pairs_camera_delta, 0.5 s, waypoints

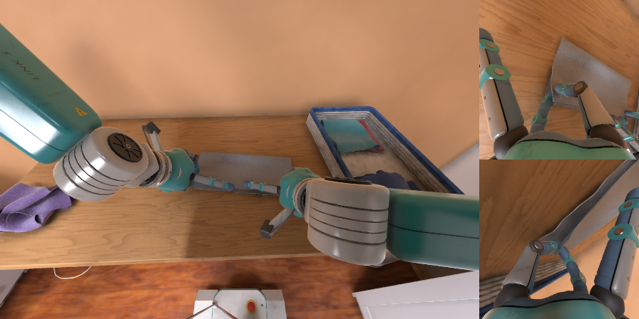R 113 59 389, 3 1 100, 5 -100 1, 0, tips 0 -6 122, 98 0 106, 0 5 121, -98 0 106. L -105 30 410, 26 11 96, 33 -94 2, 0, tips 0 1 119, 98 0 107, 0 -10 123, -99 0 106. Base. Head 0 48. Camera 354, 0 -67 -74

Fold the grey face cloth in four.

R: position x=+1 y=+0 z=+1 grip=+14 thumb thumb_x=+0 thumb_y=-6 thumb_z=+1 index index_x=+1 index_y=+0 index_z=-1 middle middle_x=+0 middle_y=+11 middle_z=+0 ring ring_x=+0 ring_y=+0 ring_z=+0 | L: thumb thumb_x=+0 thumb_y=-3 thumb_z=-2 index index_x=+0 index_y=+0 index_z=+0 middle middle_x=+0 middle_y=+12 middle_z=-7 ring ring_x=+0 ring_y=+0 ring_z=+0 | base forward=+0 left=+0 turn_left=+0.0 | head pan=+0.1 tilt=+0.0
